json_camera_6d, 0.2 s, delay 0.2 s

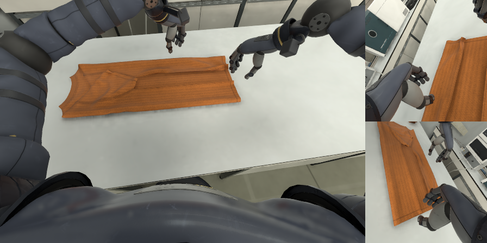R 204 -174 487, 0 48 88, -78 -55 30, 36, tips 15 21 124, 21 72 125, 4 72 125, -12 72 122, -28 75 109. L -30 -289 531, -9 41 91, -59 71 -38, 36, tips 15 -21 124, 21 -72 125, 4 -72 125, -13 -73 122, -28 -75 110. Base. Head 3 62. Camera 445, 0 -47 -88
{"right": {"position": [0.204, -0.174, 0.487], "rotation": [-0.629, 0.684, -0.370, -0.778, -0.552, 0.300], "gripper": 0.036, "thumb": [0.015, 0.021, 0.124], "index": [0.021, 0.072, 0.125], "middle": [0.004, 0.072, 0.125], "ring": [-0.012, 0.072, 0.122], "little": [-0.028, 0.075, 0.109]}, "left": {"position": [-0.030, -0.289, 0.531], "rotation": [0.801, 0.570, -0.182, -0.592, 0.711, -0.380], "gripper": 0.036, "thumb": [0.015, -0.021, 0.124], "index": [0.021, -0.072, 0.125], "middle": [0.004, -0.072, 0.125], "ring": [-0.013, -0.073, 0.122], "little": [-0.028, -0.075, 0.110]}, "base": [0.000, 0.000, 0.000], "head": [0.054, 1.082]}

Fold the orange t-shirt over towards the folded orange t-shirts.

{"right": {"position": [0.205, -0.169, 0.487], "rotation": [-0.533, 0.745, -0.402, -0.846, -0.468, 0.255], "gripper": 0.036, "thumb": [0.015, 0.021, 0.124], "index": [0.021, 0.072, 0.125], "middle": [0.004, 0.072, 0.125], "ring": [-0.012, 0.073, 0.122], "little": [-0.028, 0.075, 0.109]}, "left": {"position": [0.018, -0.293, 0.537], "rotation": [0.723, 0.664, -0.192, -0.684, 0.646, -0.338], "gripper": 0.036, "thumb": [0.015, -0.020, 0.124], "index": [0.021, -0.072, 0.125], "middle": [0.004, -0.073, 0.125], "ring": [-0.013, -0.073, 0.122], "little": [-0.028, -0.075, 0.110]}, "base": [0.000, 0.000, 0.000], "head": [0.057, 1.079]}
